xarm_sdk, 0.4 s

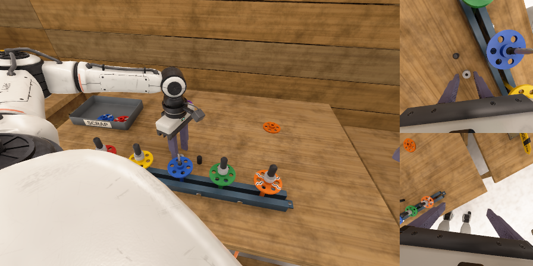R 503 -70 293, 0 0 -100, 0 -100 0, 128. L 356 433 41, 0 0 -100, -95 -31 0, 44. Base. Head 49 42. Camera 125 63 515, 49 56 -67, 75 -66 0
right.set_servo_cartesian([503.5, -69.8, 292.7, -180.0, -0.1, 0.0])
right.set_gripper_position(850)
left.set_servo_cartesian([355.8, 432.7, 41.3, 179.9, 0.1, -71.8])
left.set_gripper_position(290)
base.move(0.0, 0.0, 0.0)
head.move(49.0, 42.0)

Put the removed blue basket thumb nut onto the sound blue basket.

left.set_servo_cartesian([354.4, 432.9, 15.4, 180.0, 0.1, -71.8])
